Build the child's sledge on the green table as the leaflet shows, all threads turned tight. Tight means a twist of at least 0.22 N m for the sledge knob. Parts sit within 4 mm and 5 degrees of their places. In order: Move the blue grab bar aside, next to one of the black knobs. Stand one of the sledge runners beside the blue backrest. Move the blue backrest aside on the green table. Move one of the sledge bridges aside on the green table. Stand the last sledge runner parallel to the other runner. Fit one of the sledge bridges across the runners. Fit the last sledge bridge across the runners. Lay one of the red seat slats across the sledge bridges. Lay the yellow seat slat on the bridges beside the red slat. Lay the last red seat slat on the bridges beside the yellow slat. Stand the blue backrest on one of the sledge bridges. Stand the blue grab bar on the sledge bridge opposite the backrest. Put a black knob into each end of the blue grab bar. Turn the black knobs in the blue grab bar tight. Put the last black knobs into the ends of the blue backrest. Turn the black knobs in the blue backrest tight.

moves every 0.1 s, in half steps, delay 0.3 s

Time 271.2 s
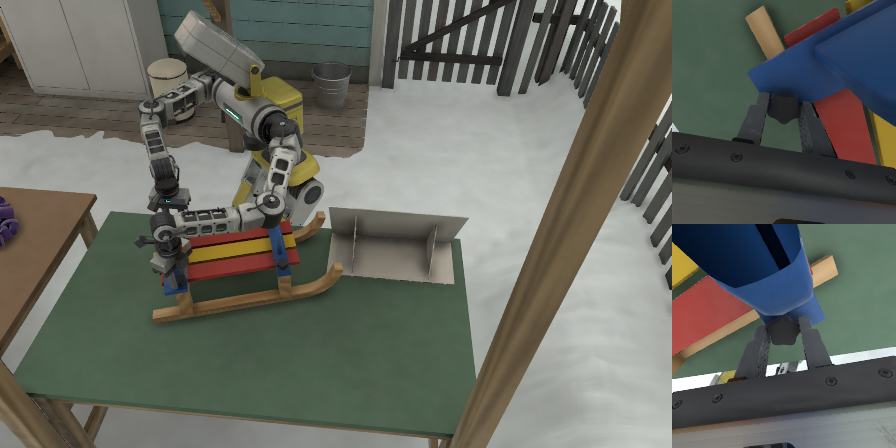C544 R382790550500600500401500516033e358734618 L396791491500600500554500584034e460748522

R500500500500522500508 L501500498500612500500e506490499
R500500500500438500500 L501500498500598500510
R500500500500396500500 L503500500500522500508
R500500500500386500500 L502500501500438500500
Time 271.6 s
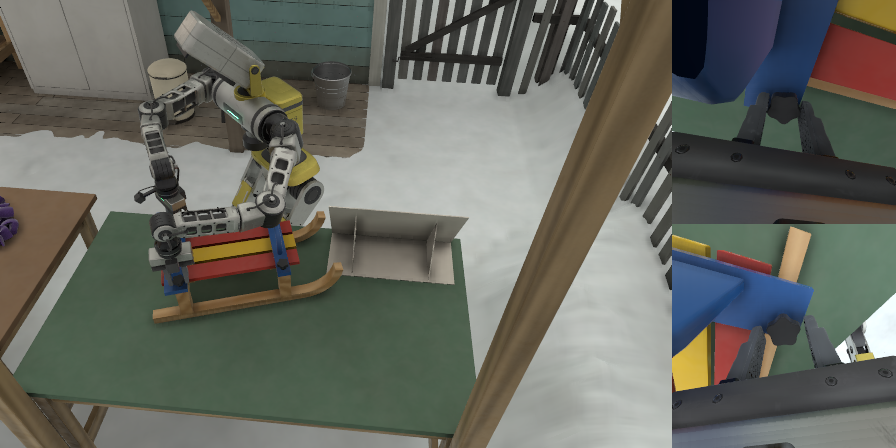C544 R382790550500600500436500577043e358735618 L396791491500600500599500517034e460748522

R500500500500386500500 L499500502500396500500
R500500500500386500500 L499500502500388500500
R500500500500386500500 L500500500500386500500e502502501
R500500500500402500487 L500500500500386500500
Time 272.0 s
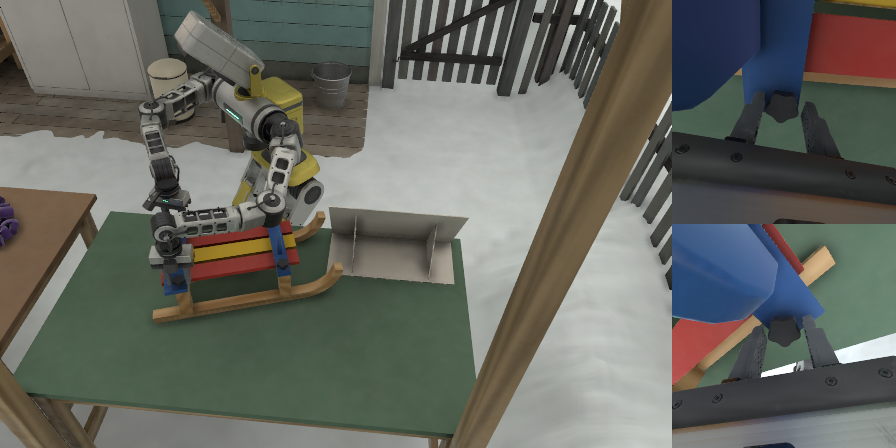C544 R382790550500600500401500514041e358735618 L396791491500600500598500519042e460747522

R500500500500478500500 L498500499500386500500
R500500500500562500500 L500500500500402500487
R500500500500604500500 L500500500500478500500
R500500500500614500500 L498498499499560502500
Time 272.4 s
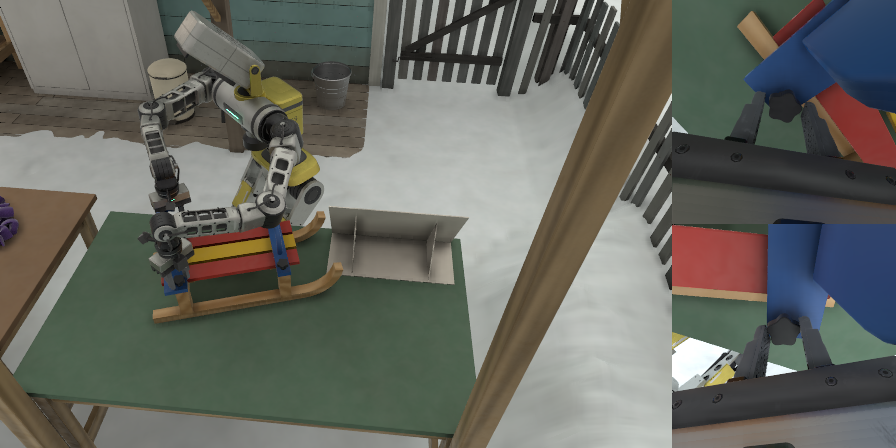C544 R382790550500600500416500446034e358735618 L396791491500600500553500585042e460748522

R500500500498614499500 L498498499499604502500e508488499
R500500500498614499500 L500498500499614502500
R500500500500614500500 L500498500499614502500
R500500500500600500510 L500498500500614500500
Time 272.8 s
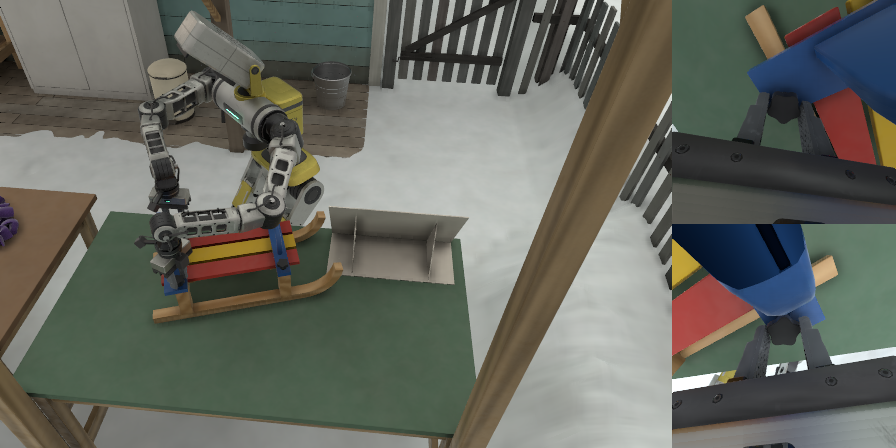C544 R382790550500600500401500516033e358735618 L396791491500600500553500585034e460749522

R500500500500522500508 L500498500500614500500
R500500500500438500500 L502498501500600500510
R500500500500394500500 L502498501500522500508
R502498501500386500500 L502498501500438500500e503496500
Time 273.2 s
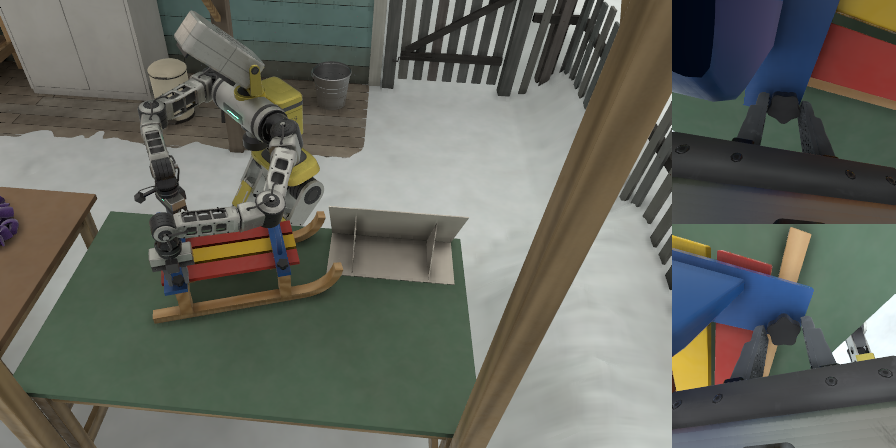C544 R382790550500600500436500577043e358734618 L396791490500600500598500517033e460747522

R500500500500386500500 L500502500500396500500
R500500500500386500500 L500500500500388500500
R500500500500386500500 L500502500500386500500
R500500500502402501487 L500500500500386500500
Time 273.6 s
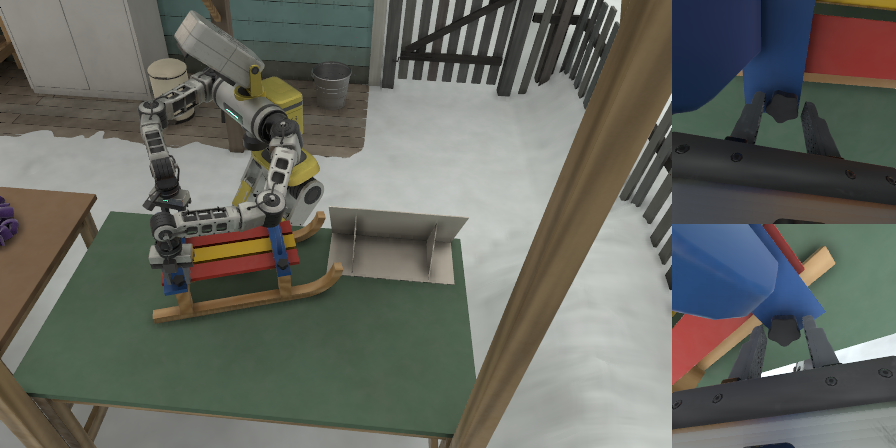C544 R382790550500600500401500514041e358734618 L396791491500600500598500519041e460747522

R500500500500478500500 L500500500500386500500e502502501
R500500500500562500500 L500500500500402500487
R500500500500606500500 L500500500500478500500
R500500500500614500500 L498502499499562502500
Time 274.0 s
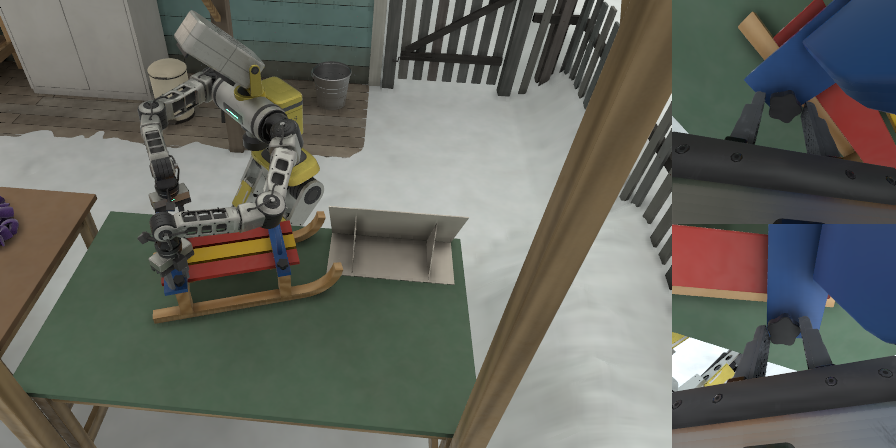C544 R382790550500600500415500448034e358735618 L396791491500600500561500579041e460748522

R500500500500614500500 L498502499500604500500
R500500500498614499500 L500500500500614500500
R500500500498614499500 L500500500500614500500
R500500500500598500510 L500500500500614500500e506490499
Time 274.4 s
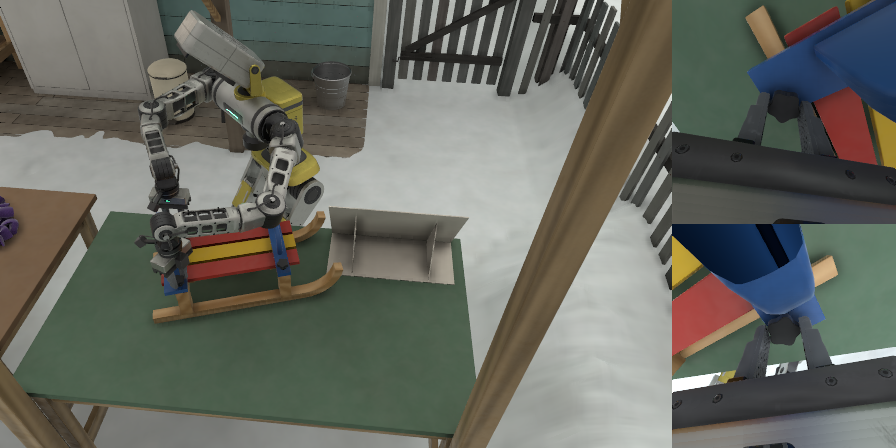C544 R382790550500600500401500516034e358734618 L396791491500600500554500584033e460748522

R500500500500522500507 L502500501500614500500
R500500500500438500500 L502500501500598500510
R500500500500396500500 L502500501500522500509
R500500500500388500500 L502500501500438500500
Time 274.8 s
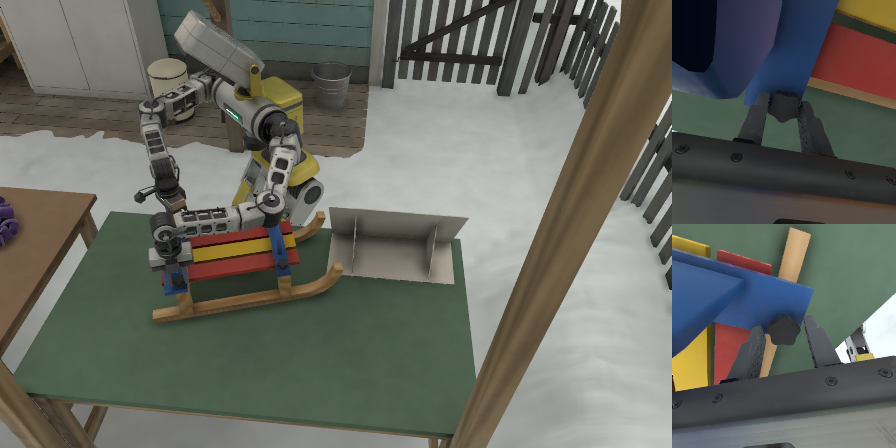C544 R382790550500600501436499577044e358734618 L396791490500600500599500517033e460747522

R500500500501386498500 L500500500500396500500
R500500500501386498500 L500500500500388500500e500500500
R500500500500386500500 L500500500500386500500
R500500500500400500488 L500500500500386500500
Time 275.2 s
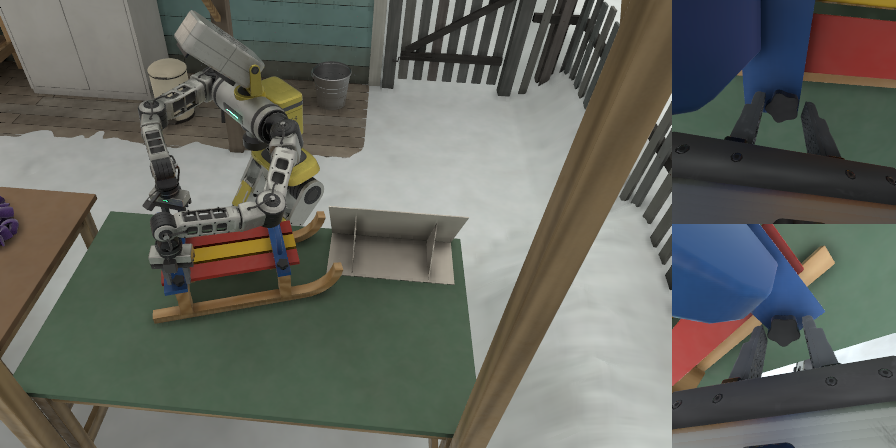C544 R382790550500600500401500514041e358734618 L396791491500600500598500519042e460747522

R500500500500478500500 L500500500500386500500
R500500500500554500500 L500500500500394500500
R500500500500560500500 L500500500500432500500
L500500500500474500500
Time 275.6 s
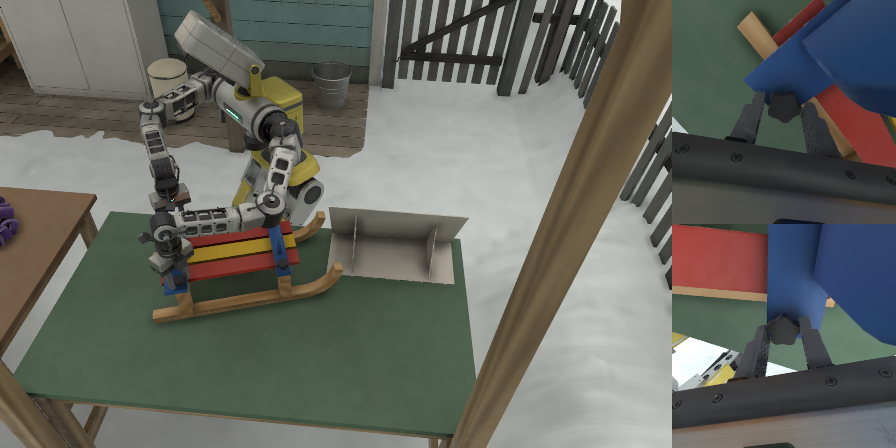C544 R382790550500600500416500445034e358734618 L396791491500600500553500585042e460748522

hold
hold
R500500500500546500500 L500500500499546502487e502492497
R500500500500592500500 L500500500499592502500
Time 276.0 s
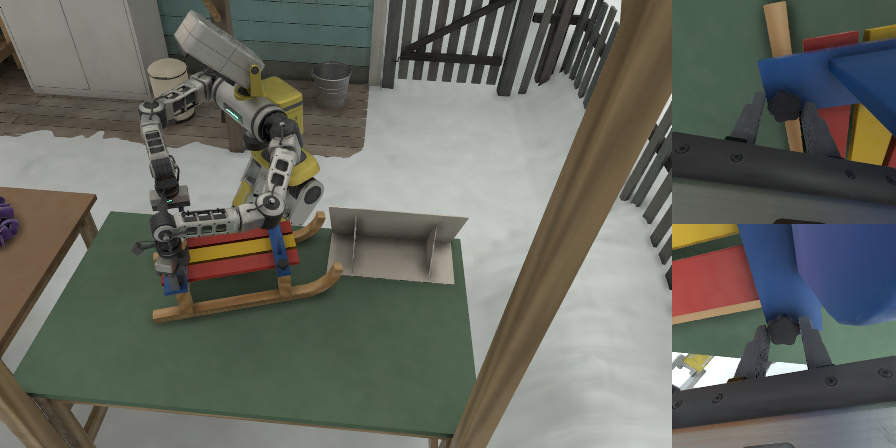C544 R382790550500600500404500474034e358734618 L396791491501600500515500599042e459749522

R500500500498612499500 L500500500500612500500
R500500500498614499500e496506502 L501500498500614500500
R500500500500614500500 L500500500500614500500
R500500500500598500510 L500500500498614499500e506488499
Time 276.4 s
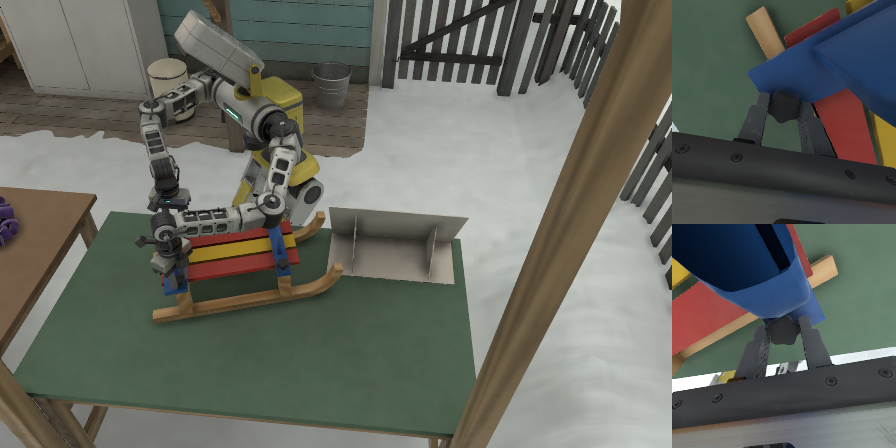C544 R382790550500600500401500516034e358734618 L396791491500600500554500584033e460748522

R500500500500522500507 L500500500498614499500
R500500500500440500500 L502500501500600500510
R500500500500396500500 L502500501500524500509
R502500501500386500500 L503500500500442500500
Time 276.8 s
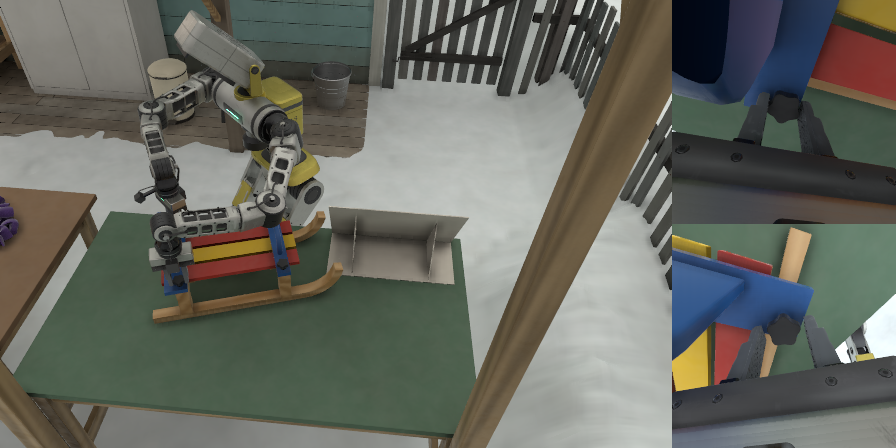C544 R382790550500600500436500577043e358734618 L396791491500600500599500517033e460747522

R500500500500386500500 L500500500500400500500
R500500500500386500500 L500500500500392500500
R500500500502386501500 L500500500500390500500e500500500
R500500500502400501488 L500500500500390500500
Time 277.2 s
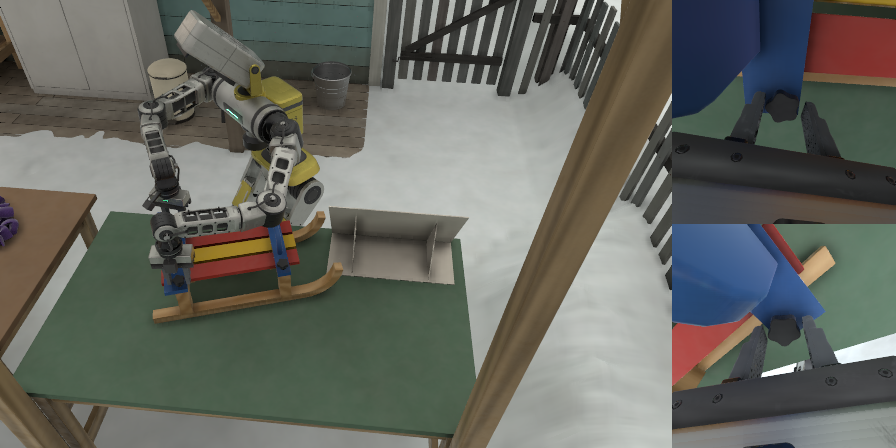C544 R382790550500600500401500514041e358734618 L396791491500600500599500517042e461747522

R500500500500478500500 L500498500500390500500
R500498500498562499500 L500500500502398501487
R500498500500606500500 L500500500500436500500
R500498500500614500500 L500500500500476500500
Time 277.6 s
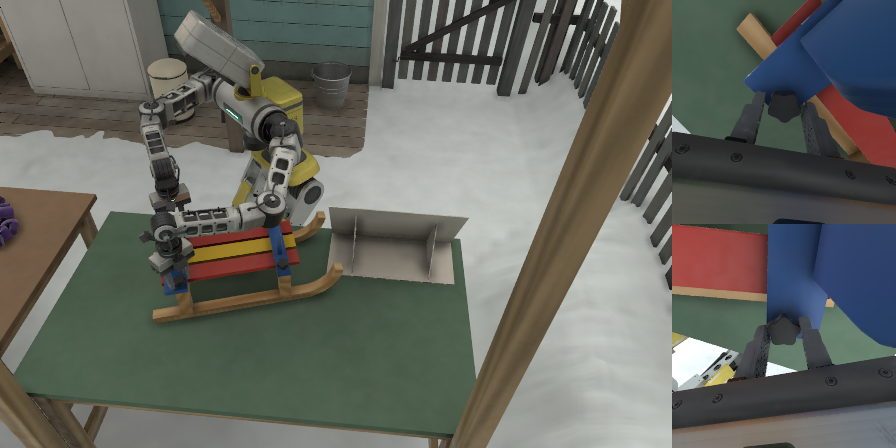C544 R382790550500600500416500445034e358735618 L396791491500600500557500582042e460748522

R500498500498614499500
R500498500498614499500
R500498500500614500500
R500498500500598500510
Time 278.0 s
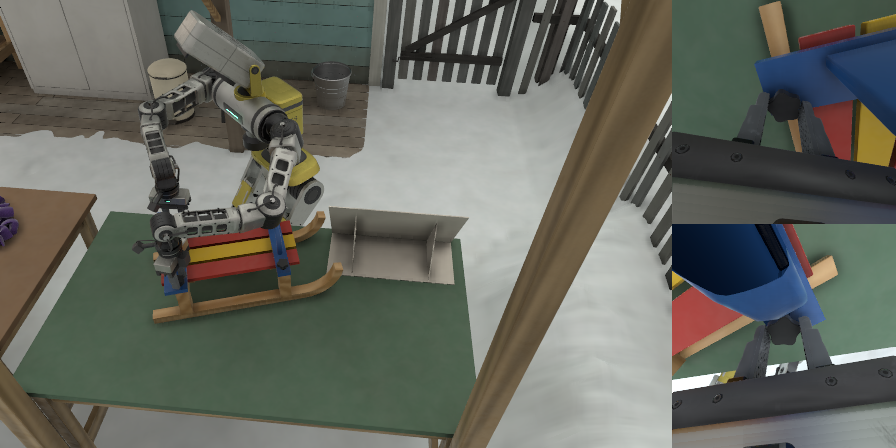C544 R382790550500600500401500516033e358734618 L396791491500600500521500598034e460749522

R500498500500522500508
R500498500500440500500
R500500500500396500500
R500502500501386498500
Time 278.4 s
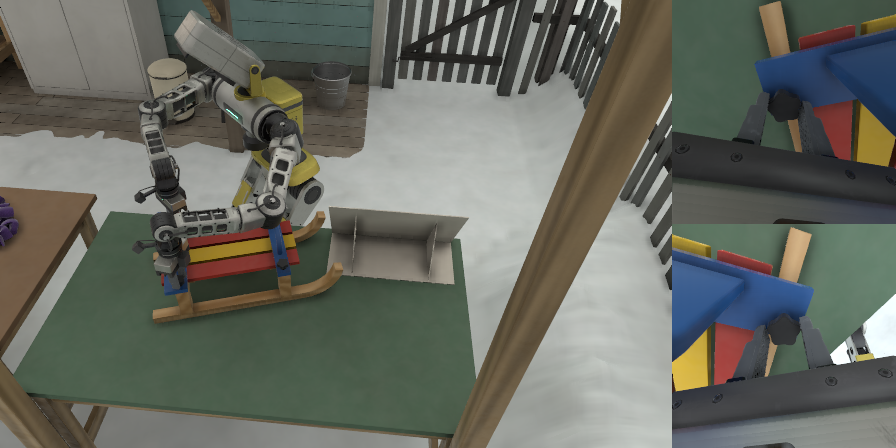C544 R382790550500600500436500577043e358734618 L396791491500600500521500598033e460749522

R500502500501386498500
R500500500500386500500
R500500500500386500500
R500500500500394500500
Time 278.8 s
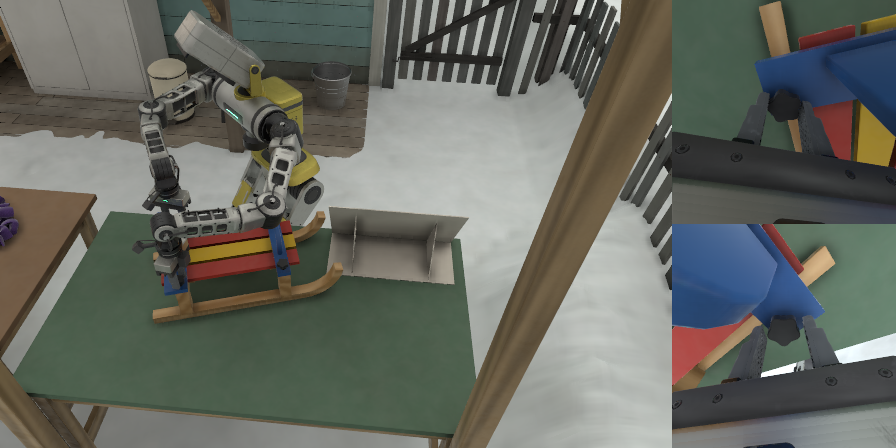C544 R382790550500600500401500514041e358734618 L396791491500600500521500598033e460749522

R500500500500432500500
R500500500500474500500
hold
R500500500500500500487
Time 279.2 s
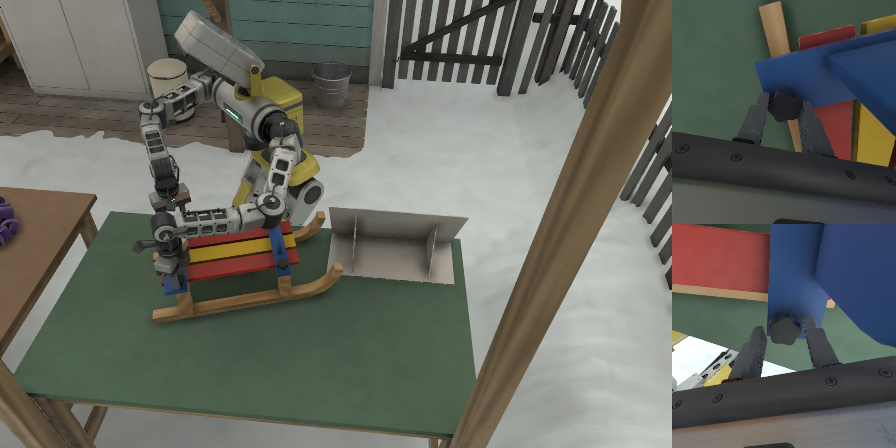C544 R382790550500600500419500441041e358735618 L396791491500600500521500598033e460749522

hold
hold
hold
hold
